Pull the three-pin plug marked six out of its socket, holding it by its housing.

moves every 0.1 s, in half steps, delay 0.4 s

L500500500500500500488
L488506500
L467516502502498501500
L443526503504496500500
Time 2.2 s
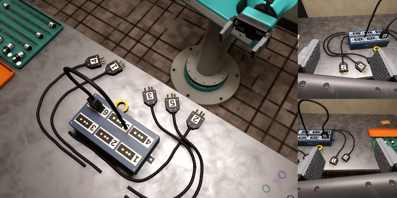C566 R468623438442522422419480555094 L558642355433518428430517569094

L425534504504496500500
L412540506504496500500
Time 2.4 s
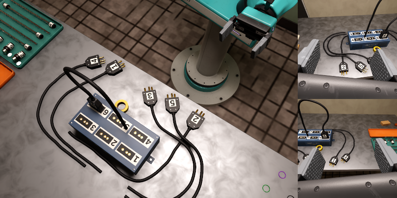C566 R468623438442522422419480555094 L557642355433518428430517569090

L408544505506496501500
L408544505506496501500
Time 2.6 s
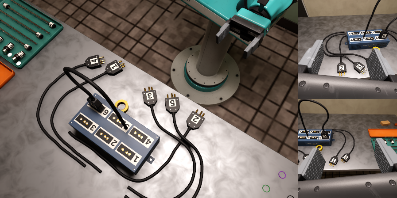C566 R468623438442522422419480555094 L553644355433518428429516569082

L408542505507496499500
L408542505507496499500
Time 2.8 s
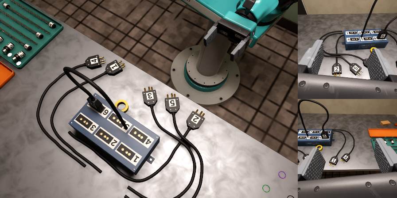C566 R468623438442522422419479555094 L544648355435519427428515568082

L408542505506496501500
L408544505506496501500
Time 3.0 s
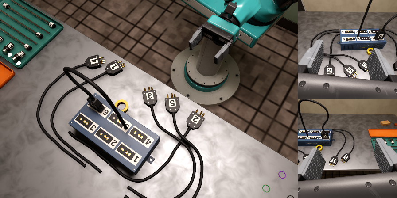C566 R468623438441522422419479555094 L534653356436521426427513567082

L409542506504496500500
L408542504504496500500
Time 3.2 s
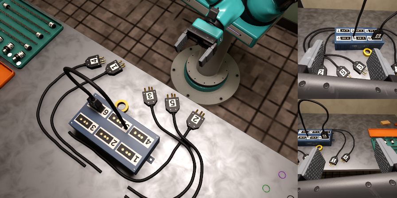C566 R468623438441522422419479555094 L523658357437523426426511566082

L408542505506496501500
L409542506506496501500
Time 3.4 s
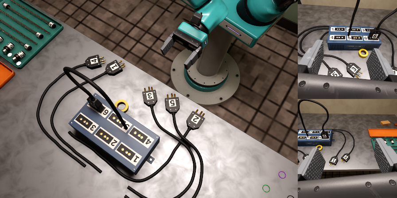C566 R467623438441522422419480555094 L513663357438525425425509565082

L409542506506496501500
L408544504507496499500
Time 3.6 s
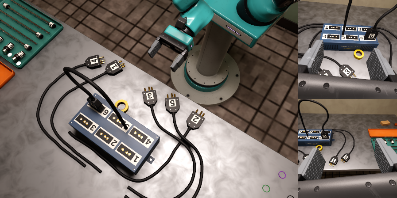C566 R468623438441522422419480555094 L503667358440526425424508564082

L410544500507498499500
L411546491506498501500
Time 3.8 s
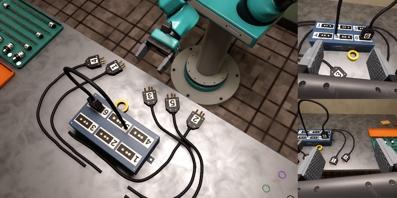C566 R467623438441522422419480555094 L493672358441527424422506563082

L414548482506496501500
L421548469504496500500
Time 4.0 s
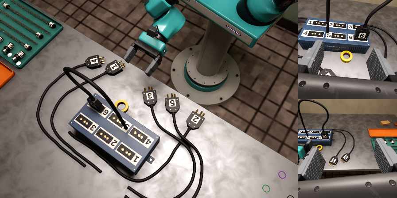C566 R467623438442522422419480555094 L482677359442529424421505561082

L432546457504498500500
L450538458
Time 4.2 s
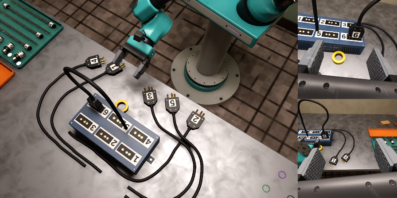C566 R467623438442522422419480555094 L472682358443531424421503561082

L471526466502498501500
L487512479
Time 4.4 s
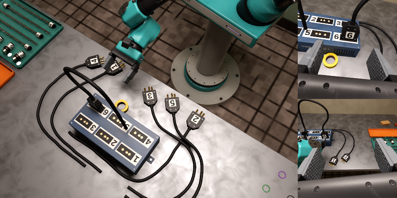C566 R467623438442522422419480555094 L463687356444533424419502559082

hold
hold
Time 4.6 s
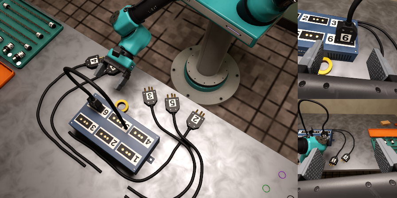C566 R467623438442522422419480555094 L456692351445534424419501558082

hold
hold
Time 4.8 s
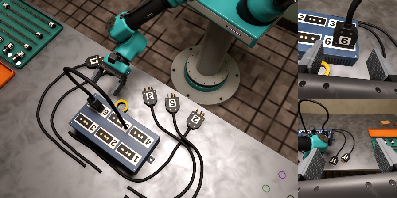C566 R467623438442522422419480555094 L453695348446534423418500558082

L495508488
L487516474
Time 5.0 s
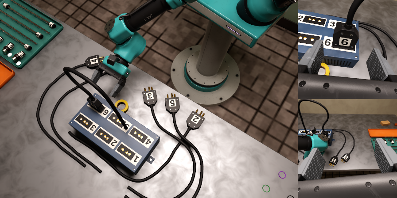C566 R467623438442522422419480555094 L453695347446534423418500558082

L478524462
L473524458500500500488
L476520461
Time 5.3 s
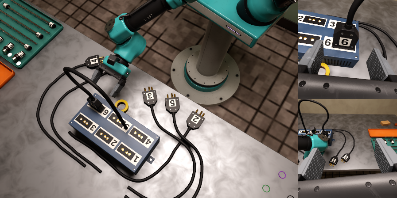C566 R467623438442522422419480555094 L453695347446534423418500558082

L482514471
L491508488
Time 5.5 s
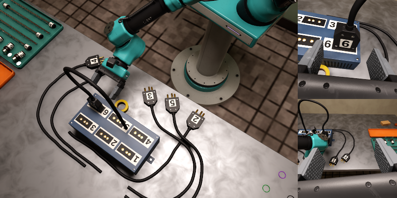C566 R467623438442522422419480555094 L452697344446534423418500558082

hold
L500500500
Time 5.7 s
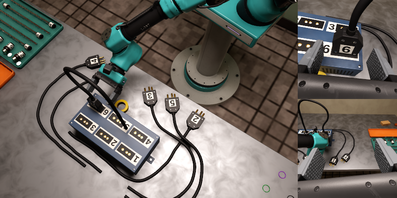C566 R468623438442522422419480555094 L449699340446534423418500558079

L500500500500500500470
L500500500
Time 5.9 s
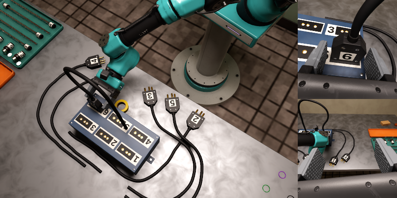C566 R468623438442522422419480555094 L447701336446534423418500558070

hold
hold
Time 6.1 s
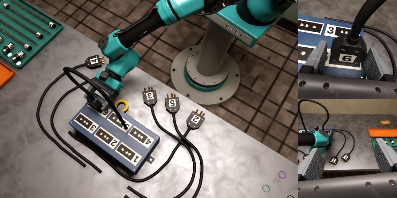C566 R467623438442522422419480555094 L446701336446534423418500558070

hold
hold
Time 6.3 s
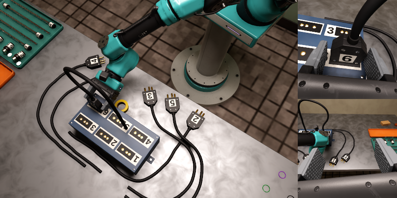C566 R467623438442522422419480555094 L446701336446534423418500558066

hold
hold
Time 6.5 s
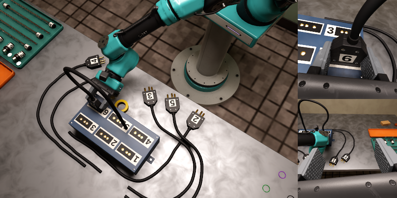C566 R467623438442522422419480555094 L446701336446534423418500558055

L500492500
L500484500
L500474500
L500464500
L500450500
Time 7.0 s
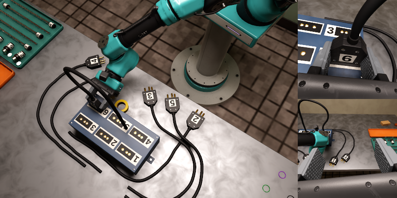C566 R467623438442522422419480555094 L446701336446534423418500558054

L500436500
L500430500
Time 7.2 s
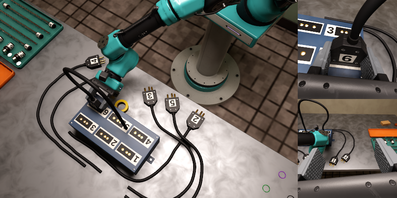C566 R467623438442522422419480555094 L446701336446535424418500558054

L499468502
L499486502
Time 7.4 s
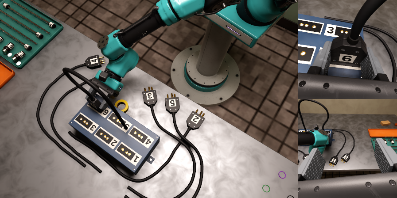C566 R467623438442522422419480555094 L446701336446536424418500558055

hold
hold
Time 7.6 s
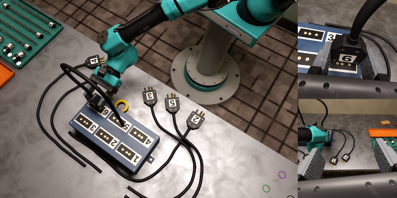C566 R468623438442522422419480555094 L446692336446534423418500558054

hold
hold
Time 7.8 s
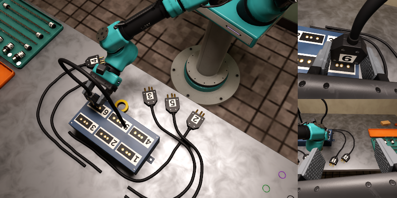C566 R468623438442522422419480555094 L446690336446534423418500558054

hold
L507502508504504493500
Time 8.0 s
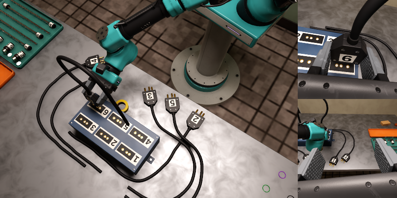C566 R467623438442522422419480555094 L446690336446534423418500558054

L512504516509508484500
L519506524514510476500
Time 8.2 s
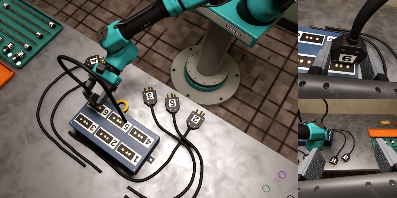C566 R467623438442522422419480555094 L446690336446534423418500558054

L522510531518512471500
L521510532519514470500
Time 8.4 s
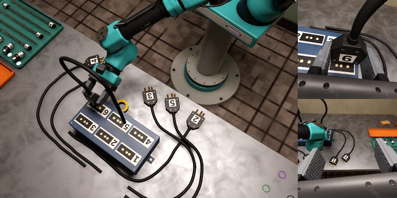C566 R467623438442522422419480555094 L446690336446535424419500558054

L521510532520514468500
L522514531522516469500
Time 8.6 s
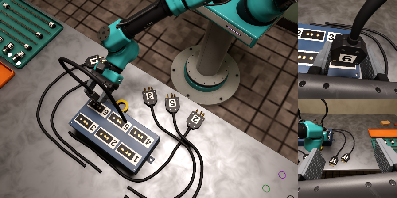C566 R467623438442522422419480555094 L448691338446542427421504561054

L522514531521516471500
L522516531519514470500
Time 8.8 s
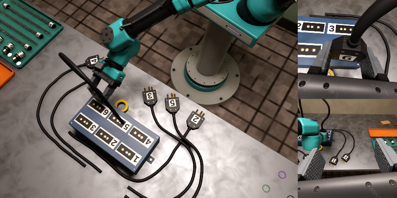C566 R467623438442522422419480555094 L450692342448553433424508565054

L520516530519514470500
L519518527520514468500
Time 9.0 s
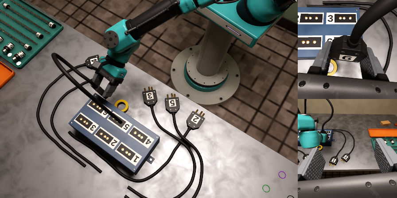C566 R467623438442522422419480555094 L453693346452563440429512569054

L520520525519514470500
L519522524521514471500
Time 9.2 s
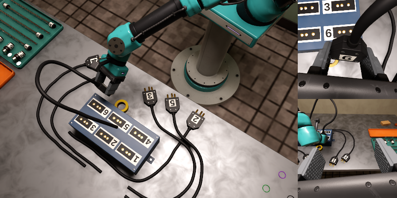C566 R467623438442522422419480555094 L455695349456573447434514574054

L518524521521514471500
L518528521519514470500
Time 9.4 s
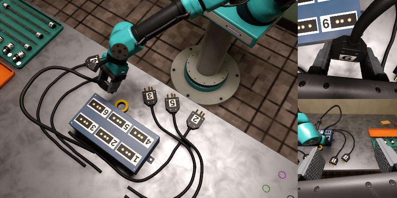C566 R468623438442522422419480555094 L457696352463581455440516578054

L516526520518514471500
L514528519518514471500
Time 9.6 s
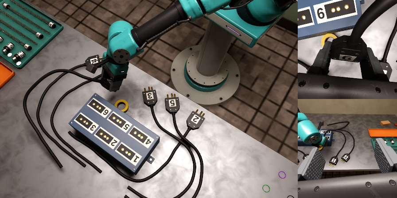C566 R468623438442522422419480555094 L460699355471588463446517583054

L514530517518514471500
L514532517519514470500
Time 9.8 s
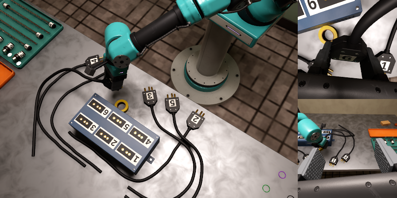C566 R467623438442522422419480555094 L461702357480594472453516587054

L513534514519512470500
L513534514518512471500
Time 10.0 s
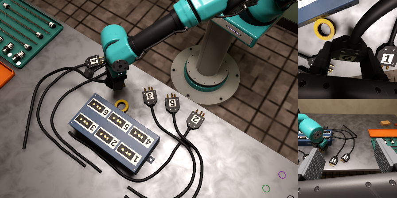C566 R467623438442522422419480555094 L463705360490597480460515590054

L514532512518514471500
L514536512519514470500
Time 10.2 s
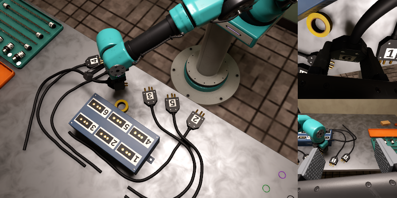C566 R467623438442522422419480555094 L465708362500599487466512593054

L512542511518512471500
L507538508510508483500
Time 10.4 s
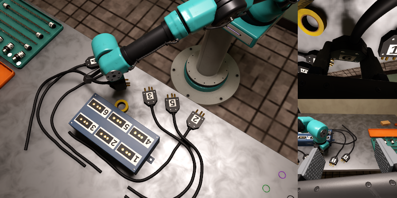C566 R467623438442522422419480555094 L466712363512599494472509596054

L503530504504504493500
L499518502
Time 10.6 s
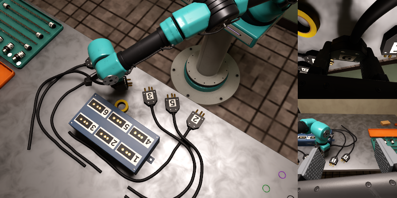C566 R467623438442522422419480555094 L468715365522597500478505597054

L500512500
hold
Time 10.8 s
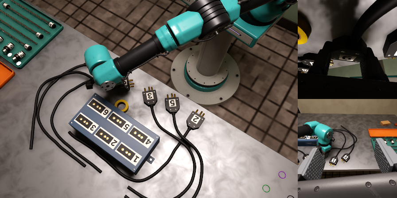C566 R467623438442522422419480555094 L469720366532595505482501598054

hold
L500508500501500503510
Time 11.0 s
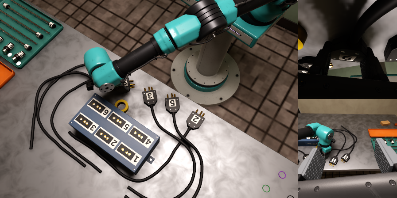C566 R468623438442522422419480555094 L469722366534594506483500599054

L500506500501500503516
L500500500499500502500
hold
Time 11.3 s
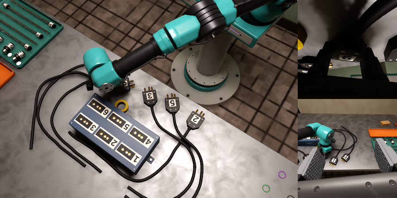C566 R468623438442522422419480555094 L469722366535594506483500599054

hold
L500498500
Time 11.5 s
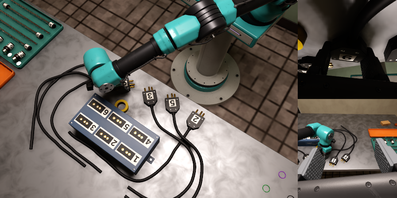C566 R467623438442522422419480555094 L469722366535594506483500599061

L500488500500500504500
L498476499500500509524
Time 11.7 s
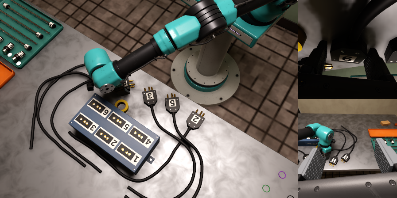C566 R467623438442522422419480555094 L469722366534594506483500599070

L497456498498500512500
L497440501497500514500
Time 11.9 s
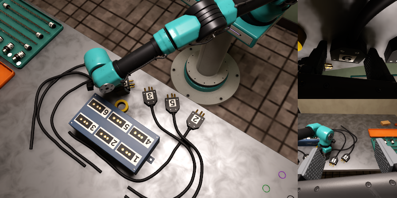C566 R468623438442522422419480555094 L469722366534594506483500599070

L497422501499500511500
L498416499499500506500
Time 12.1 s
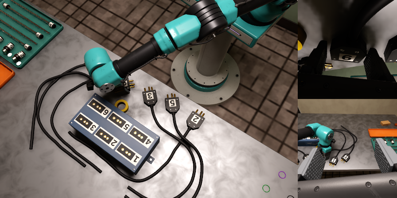C566 R467623438442522422419480555094 L469722366533594506484500599070

L500414500
L500420500
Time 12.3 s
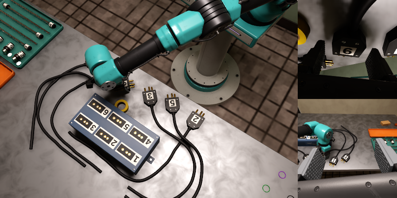C566 R467623438442522422419480555094 L469717366529596505484500599082

L500440500
L500460500
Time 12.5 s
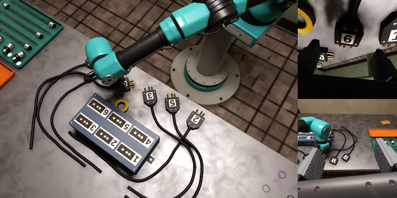C566 R467623438442522422419480555094 L469709366524597504484500599094

L500482500
hold
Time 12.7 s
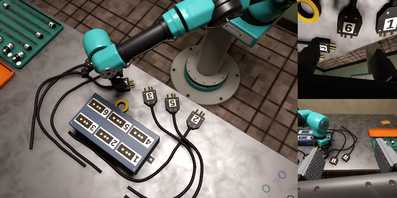C566 R468623438442522422419480555094 L469699366523597504484500599094

hold
hold
